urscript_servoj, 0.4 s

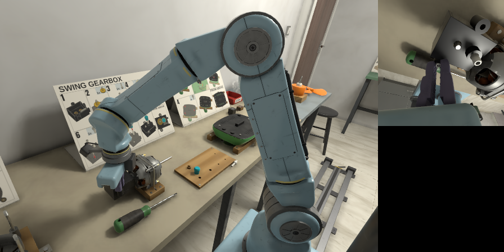R joints -31 19 3 112 -16 57 160, 427 242 88, 0 0 -100, 63 -78 0, 8. Torso joints 364. Base. Camera 16 458 509, 57 -67 -47, -73 -68 7
servoj([-0.5458, 0.3398, 0.0455, 1.9531, -0.2816, 0.9946, 2.7928])
rq_move(228)
set_torso([0.364])
set_base([0.000, 0.000, 0.0000])

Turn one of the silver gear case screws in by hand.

servoj([-0.5001, 0.3403, 0.0979, 1.9418, -0.3107, 1.0099, 2.5458])
rq_move(175)
set_base([0.000, 0.000, 0.0001])
